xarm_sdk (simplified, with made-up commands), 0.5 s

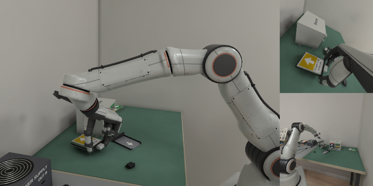R 536 354 845, 5 1 -100, 30 -95 0, 62, tips 21 18 177, 34 112 178, 10 89 178, -14 60 80, -31 59 72. Base. Camera -85 690 1251, 73 -62 -27, -63 -77 6
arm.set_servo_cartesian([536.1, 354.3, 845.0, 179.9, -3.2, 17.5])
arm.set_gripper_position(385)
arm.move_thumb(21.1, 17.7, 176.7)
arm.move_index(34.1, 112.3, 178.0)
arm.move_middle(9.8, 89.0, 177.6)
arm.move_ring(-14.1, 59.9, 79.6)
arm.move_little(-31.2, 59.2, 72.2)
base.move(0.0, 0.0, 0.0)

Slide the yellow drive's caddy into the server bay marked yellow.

arm.set_servo_cartesian([521.8, 328.3, 857.2, 179.8, -3.4, 17.7])
arm.set_gripper_position(295)
arm.move_thumb(24.7, 62.4, 167.4)
arm.move_index(31.8, 89.5, 174.8)
arm.move_middle(8.2, 69.5, 169.3)
arm.move_ring(-15.1, 61.6, 78.7)
arm.move_little(-30.7, 59.1, 72.2)
base.move(0.0, 0.1, 0.0)
